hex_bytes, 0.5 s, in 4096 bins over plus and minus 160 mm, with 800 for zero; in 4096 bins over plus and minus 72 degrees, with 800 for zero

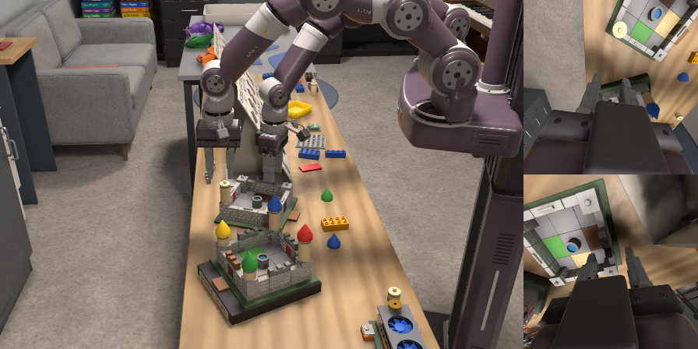R 28 687 1253, -1 100 0, 37 1 93, 48. L -96 588 1076, 0 100 0, 100 0 -1, 34. Base. Camera 770, 0 48 88, 100 0 0

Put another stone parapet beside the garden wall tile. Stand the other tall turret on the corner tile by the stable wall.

5CDD587297F87F996C7E17FF8057FD800800800A21800800800
